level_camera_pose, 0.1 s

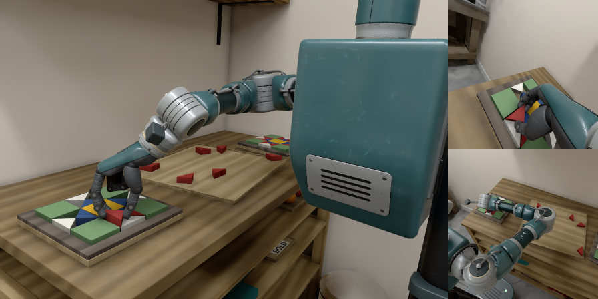R -189 282 580, -7 99 -7, -99 -7 9, 25, tips 14 27 124, 25 67 126, 6 65 125, -10 41 61, -22 41 55. Base. Camera 330, 1 26 97, 100 -5 0
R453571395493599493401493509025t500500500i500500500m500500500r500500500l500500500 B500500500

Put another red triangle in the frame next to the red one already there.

R453571394497600499400497509010t501506499i499495499m500498499
